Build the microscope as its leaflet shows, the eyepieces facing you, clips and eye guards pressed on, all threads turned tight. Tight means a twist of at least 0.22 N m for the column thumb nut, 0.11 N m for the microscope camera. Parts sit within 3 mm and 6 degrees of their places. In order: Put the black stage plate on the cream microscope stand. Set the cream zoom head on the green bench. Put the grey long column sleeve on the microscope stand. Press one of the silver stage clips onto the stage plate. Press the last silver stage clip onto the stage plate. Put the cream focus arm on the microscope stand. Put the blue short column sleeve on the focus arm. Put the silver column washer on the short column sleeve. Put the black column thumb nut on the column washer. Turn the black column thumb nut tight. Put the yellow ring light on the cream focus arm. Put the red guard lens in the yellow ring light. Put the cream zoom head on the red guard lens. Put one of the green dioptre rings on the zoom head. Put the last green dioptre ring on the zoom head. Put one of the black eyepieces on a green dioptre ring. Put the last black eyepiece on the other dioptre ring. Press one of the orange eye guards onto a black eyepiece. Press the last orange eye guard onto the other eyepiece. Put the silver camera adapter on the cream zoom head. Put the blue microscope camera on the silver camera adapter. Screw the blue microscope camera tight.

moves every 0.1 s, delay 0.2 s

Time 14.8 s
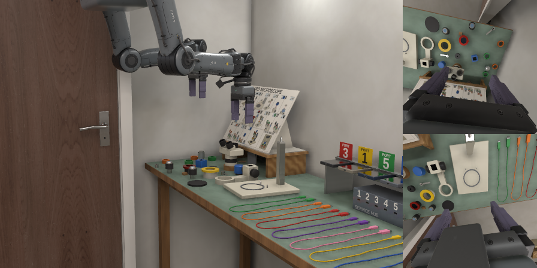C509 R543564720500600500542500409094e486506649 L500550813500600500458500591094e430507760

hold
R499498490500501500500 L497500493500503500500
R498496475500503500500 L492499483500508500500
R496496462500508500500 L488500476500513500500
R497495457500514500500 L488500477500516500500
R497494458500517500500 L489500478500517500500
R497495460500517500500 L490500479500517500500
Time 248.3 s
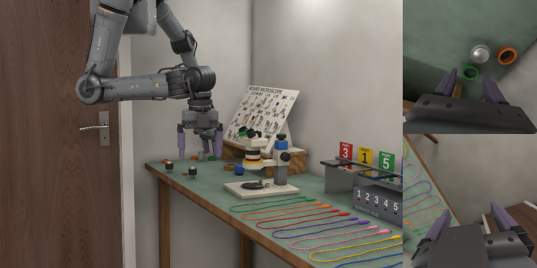C509 R504573600500600500403500477094e424528639 L517624862513599511436500577059e484489825

L502508501
L502516502500499500500
L501517501
L501512502
L501506502
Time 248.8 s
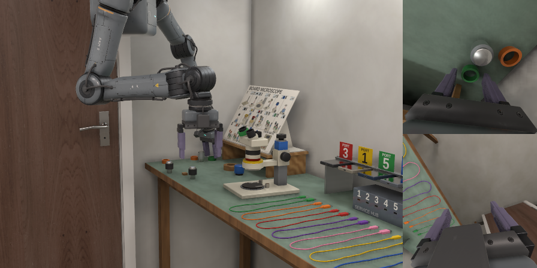C509 R504573600500600500403500477094e424528639 L518629862513599511436500577059e484494821

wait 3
L500500500500500500460
L500500500500500500460
L500500500500500500460
hold
hold
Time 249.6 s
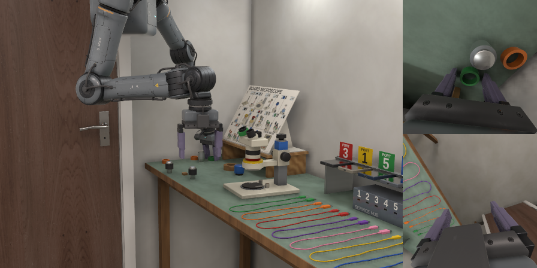C509 R504573600500600500403500477094e424528639 L518631863513599511436500576059e484500816

L500500500500500500460
L500500500500500500490
L500500500500500500490
L500498500500500500490
L501488499
L502477496500501500500
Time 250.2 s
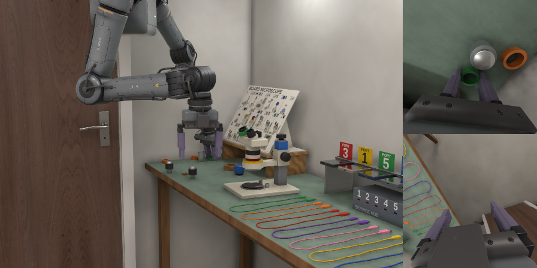C509 R504573600500600500403500477094e424528639 L518631863513599511436500576040e484500816

L506470486500503500500
L509469471500505500500
L512471461501509501500e503462518
L513474457501513502500
L514478458501516502500
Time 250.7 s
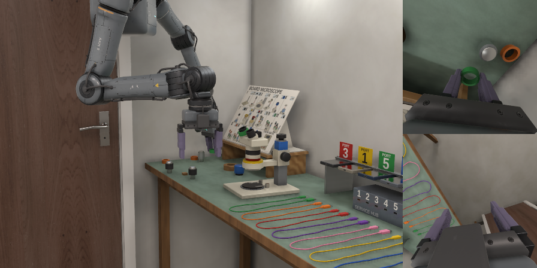C509 R504573600500600500403500477094e424528639 L520619856514598511439499579040e484482829

L513481460502518502500
L513482461502518502500
L513483461502518502500
L512483461502518501500e509491499
L512483461502518501500
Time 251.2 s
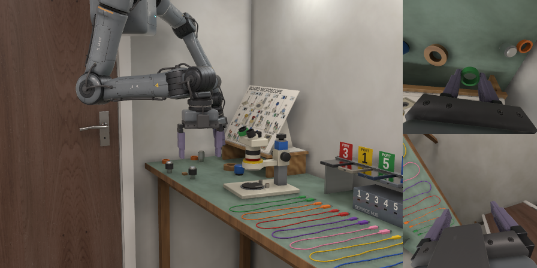C509 R504573600500600500403500477094e424527639 L528606834514598511466495594040e485470834

L512483461503518502500
L511483461503517502500
L510482460502517502500
L509482461502518501500
L510483461502518500500e516494493
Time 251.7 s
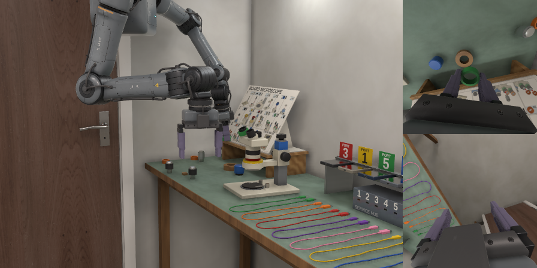C509 R504573600500600500403500477094e424527639 L534597812515598511500489599040e490466832

L510483460502518499500
L509482460502518499500
L508483460501518498500
L508483460501518498500
L507483460502517498500e519497487
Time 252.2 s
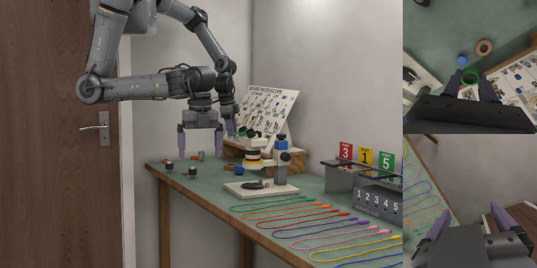C509 R504573600500600500403500477094e424528639 L539586790519598509534485593040e498463829

L507482460503517497500e522496484
L506482460503518497500
L505483460503518498500
L505483459503517497500
L505483459503517497500e524496477
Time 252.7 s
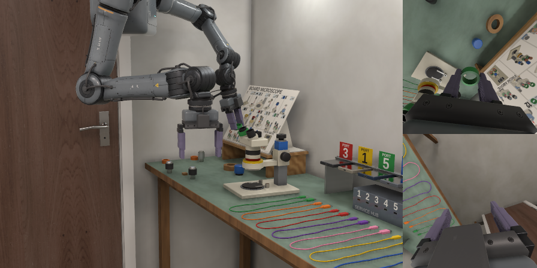C509 R504573600500600500403500477094e424528639 L543577768526596505562479575040e508462821

L504483460503517497500e525493474
L504482460504517497500e525494471
L502482459504517497500
L502483459505517497500
L502484459505517496500
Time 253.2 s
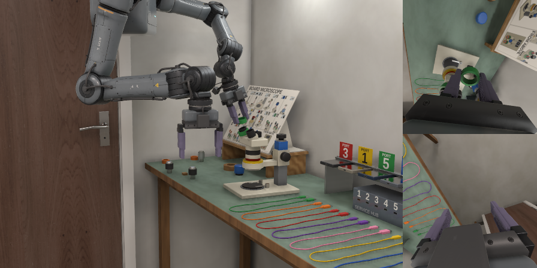C509 R504573600500600500403500477094e424528639 L545567745533595502582471549040e521460808

L503484456505517496500e522494459
L503487454505516497500e521494455
L503493453504513497500e517499452
L502502456503510497500e512505455
L501515471502506498500
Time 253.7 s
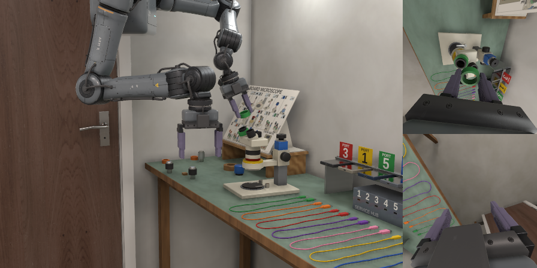C509 R504573600500600500403500477094e424527639 L546558721539592498591462517040e533458786

L501525489501503499500
L502525500
L504517502
L503508501
hold
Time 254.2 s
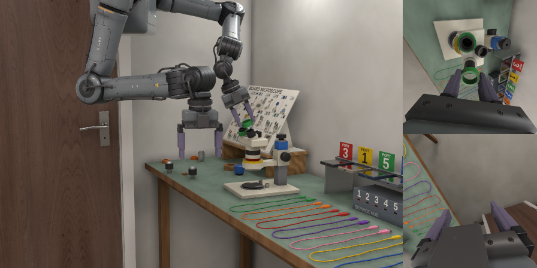C509 R504573600500600500403500477094e424527639 L547566708541591498591459506040e535464772

L500501500
hold
hold
L500501500498502495500
L500502500496504490500
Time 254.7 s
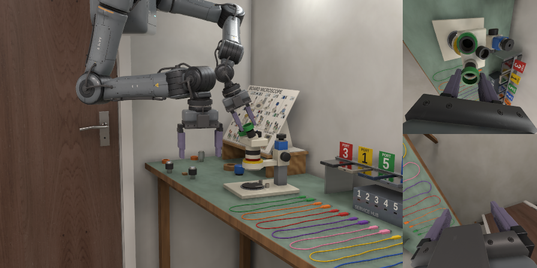C509 R504573600500600500403500477094e424527639 L548569708541591497591459506040e535465773

L499503501495504489500
L500503501495503490500
L501503501495503491500e498500511
L502502501e497502510
L502501500500500500500e497506507
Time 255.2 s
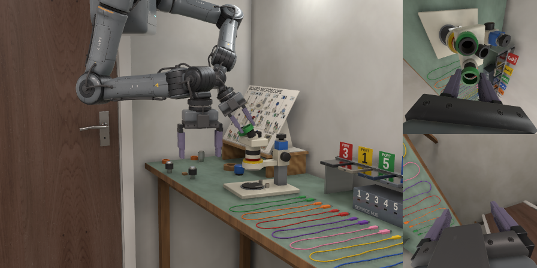C509 R504573600500600500403500477094e424527639 L548570708556582488583445505040e534466777

L503501498502498506500
L502502499505496511500
L502501500506495513500
L501502500506496512500
L501503501504497507500
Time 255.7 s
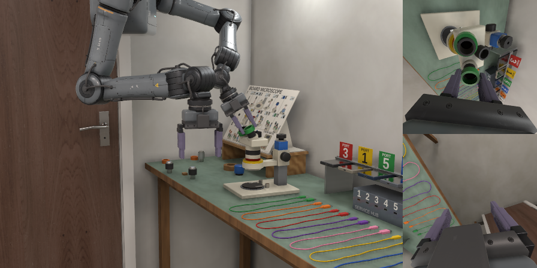C509 R504573600500600500403500477094e424527639 L549571709549587492587452506040e532470779

L502504501
L502504501
L501504500
L501504501
L502505501
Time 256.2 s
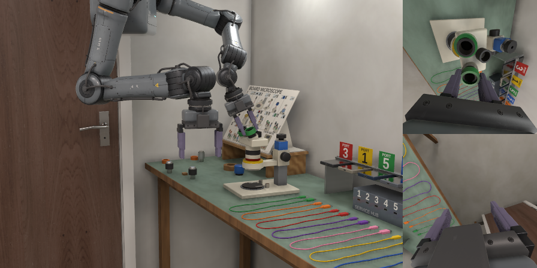C509 R504573600500600500403500477094e424527639 L550573709541591498591459507040e532472775

L502505501
L502504500
L502504501
L502503501
L501502500
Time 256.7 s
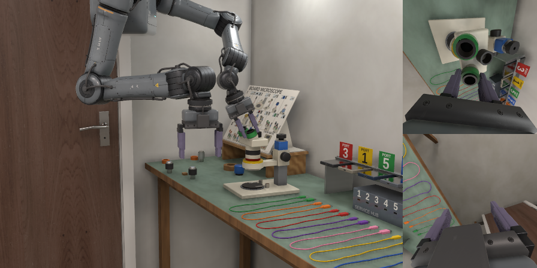C509 R504573600500600500403500477094e424527639 L551575709541591498591459507040e532473775

hold
hold
L500500500
hold
hold
hold
L500500500500500500513
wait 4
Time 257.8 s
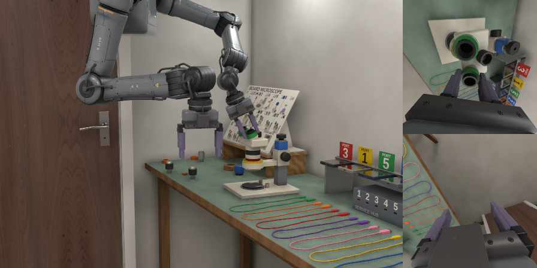C509 R504573600500600500403500477094e424527639 L551576709541591498591459507040e532473775

hold
L500499500
L496490500
L492479501
L490469505501502502500
L487465511501503504500e503477512
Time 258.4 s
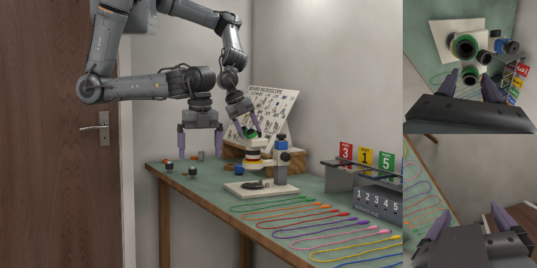C509 R504573600500600500403500477094e424527639 L551574709541591498591459507053e532473776

L479481523503506506500e499483521
L469503534504509509500e491495531
L463517538504510512500e487502535
L464522538504511512500e485504534
L466525537503512512500e482506532
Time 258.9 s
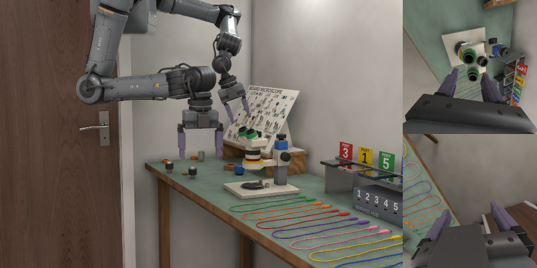C509 R504573600500600500403500477094e424527639 L540563719532595498595468497053e531465786

L466526536502512513500e482504530
L466526536502511513500e482505527
L466526536502511512500
L467526536501512508500
L469527535500512504500e471513529
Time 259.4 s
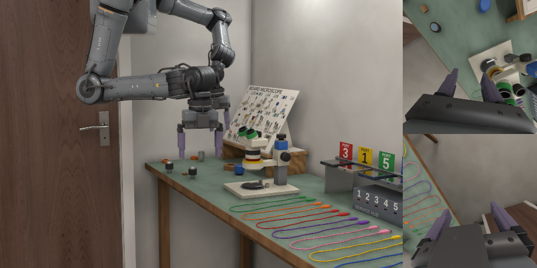C509 R504573600500600500403500477094e424527639 L521577740509600499596491475053e522468803

L471529534500512502500e465518529
L472531533500512501500e464517526
L475535531500511500500e467516520
L477538527500511499500e472517514
L482537520500508499500
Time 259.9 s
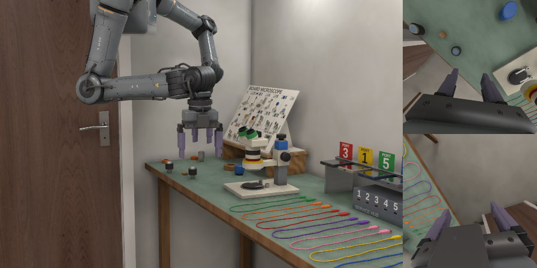C509 R504573600500600500403500477094e424527639 L504593759500600500588500453053e506475818

L489535513500505500500e489518498
L496530506e491518495
L498523502e494515494
L499513500
hold
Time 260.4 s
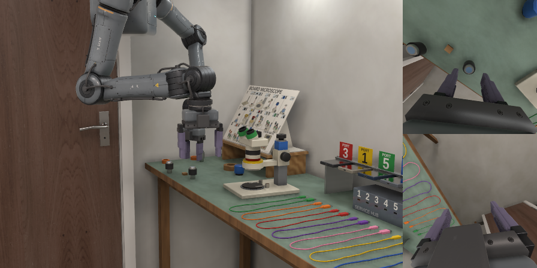C509 R504573600500600500403500477094e424527639 L496612769500600500582500442053e496485820

hold
hold
L500511501
L500522501
L499523500
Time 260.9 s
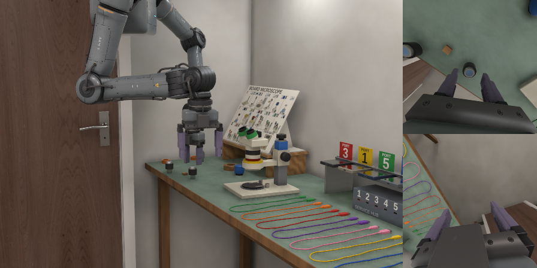C509 R504573600500600500403500477094e424527639 L496616769500600500582500443053e496487819

L500518499
L500510500
hold
hold
L500500500
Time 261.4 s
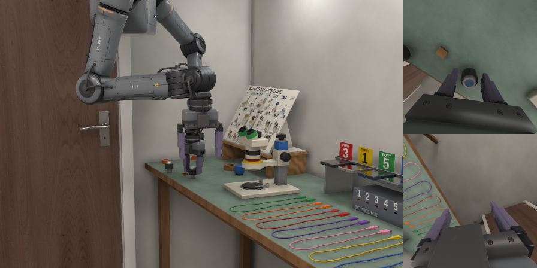C509 R504573600500600500403500477094e424527639 L496626769500600500582500443053e496493814

L500500500500500500460
L500500500500500500460
L500500500500500500460
hold
L500500500500500500461
hold
L500498500
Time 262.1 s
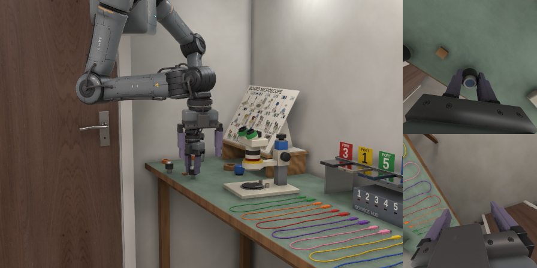C509 R504573600500600500403500477094e424527639 L496626769500600500582500443035e496493814

L501487499
L503475497500501500500
L509466491500503500500e507481509
L515461483500506500500
L521459477500509500500
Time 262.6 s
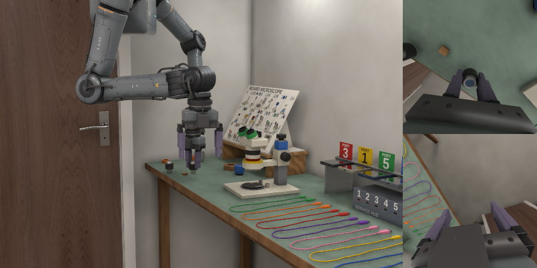C509 R504573600500600500403500477094e424527639 L496618768500600500581500442035e496490817

L523460474500510500500
L524461472500511500500
L525462471501511500500e526488485
L526462471503511496500e528489480
L528463472505512490500e528491476
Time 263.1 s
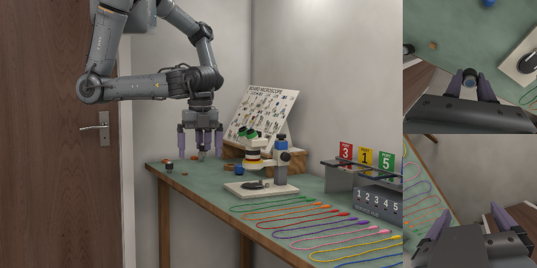C509 R504573600500600500403500477094e424527639 L508596754500600500569499428035e504481817

L528463472506512488500e529492470
L529463471507511488500e532491464
L529463471507511488500e533487456
L529463470508511488500e538476447
L529464471508510489500e538462438
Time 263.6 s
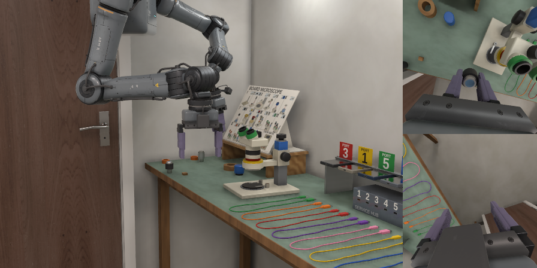C509 R504573600500600500403500477094e424527639 L524575738520598508551496414035e520476802

L528469472508509490500e532456437
L523482477506506493500e519466447
L516496483503503496500e509481466
L510507492e502495483
L506513499
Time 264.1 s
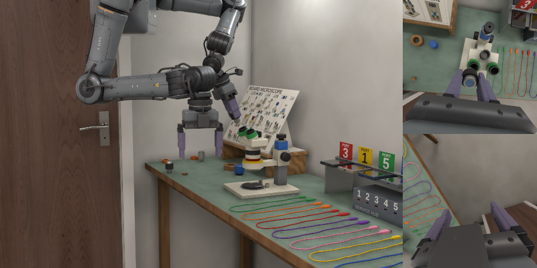C509 R504573600500600500403500477094e424527639 L538560724539591515536500407035e536458771

L503509501
L501503501500500500500
hold
hold
hold
L500501499
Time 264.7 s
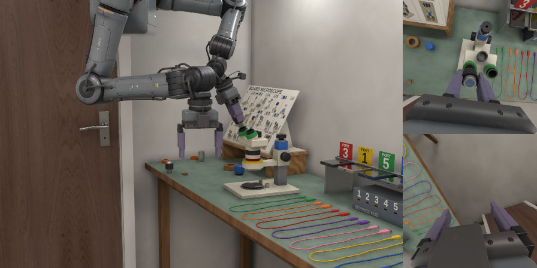C509 R504573600500600500403500477094e424528639 L541564723539591515536500407035e537458767

L501503499
L501504500501500501500
L501503500
L501503500500500500500
L502503501
L502504501
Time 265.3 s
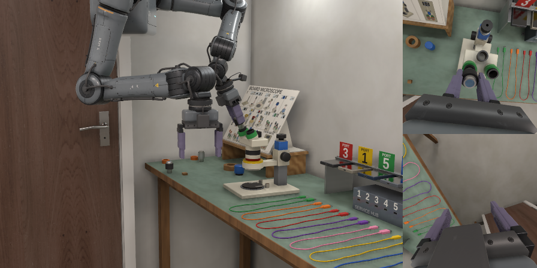C509 R504573600500600500403500477094e424528639 L541565723539591516536501407035e537459767

L500500500
hold
hold
hold
hold
hold
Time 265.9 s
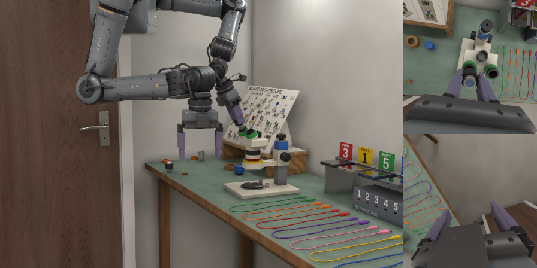C509 R504573600500600500403500477094e424528639 L541566723539591515536500407035e537459767

L500496500
L499493500
hold
hold
hold
hold
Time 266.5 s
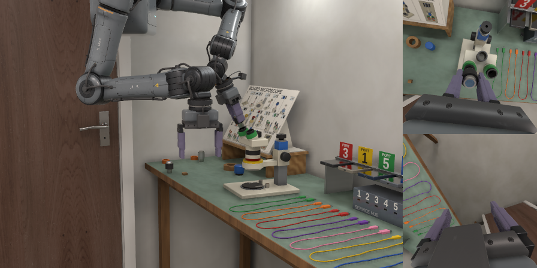C509 R504573600500600500403500477094e424528639 L541564723539591515536500407035e537458767

hold
L500501500
L500502500
L501503500
L501503501
L501503501
L502503501
L502504500
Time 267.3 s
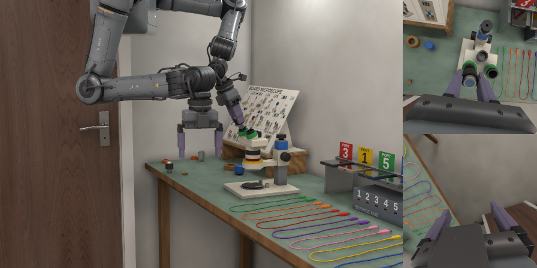C509 R504573600500600500403500477094e424528639 L541565723539591515536501407035e537459767

L502505500
L502505501
L502504501
L502504501
L502505501
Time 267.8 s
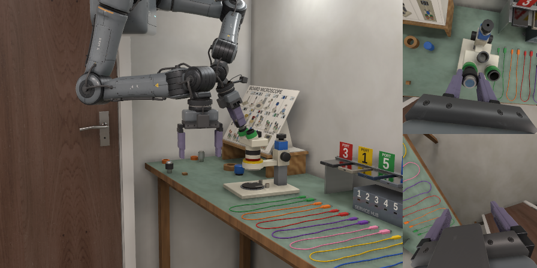C509 R504573600500600500403500477094e424528639 L542567723539591516536501407035e537460768

L502505500
L502504500
hold
L500501500
hold
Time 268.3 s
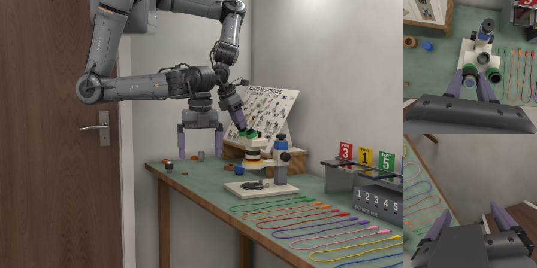C509 R504573600500600500403500477094e424528639 L543570724539591516536501407035e536462768

hold
L500500500
hold
hold
hold
L500500500500500500518
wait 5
L498496499
